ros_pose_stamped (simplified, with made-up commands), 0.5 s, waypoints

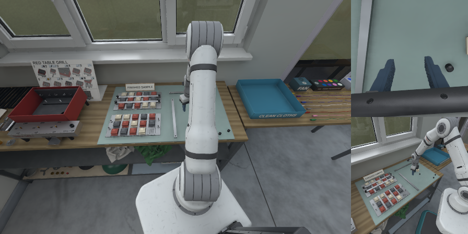R 512 -245 85, -1 0 -100, -3 -100 0, 47. Base. Head -27 52. Camera -9 116 793, 55 -28 -79, -46 -89 0
pose: {position: {x: 0.5119, y: -0.2451, z: 0.0852}, orientation: {x: -1.000, y: 0.014, z: 0.003, w: 0.002}}
gripper: {position: 0.0473}
base: {forward: 0.0000, left: 0.0000, turn_left: 0.000}
head: {pan: -0.473, tilt: 0.908}

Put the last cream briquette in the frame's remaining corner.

pose: {position: {x: 0.5092, y: -0.3903, z: 0.0633}, orientation: {x: -0.997, y: -0.071, z: 0.003, w: 0.002}}
base: {forward: -0.0001, left: 0.0000, turn_left: 0.000}
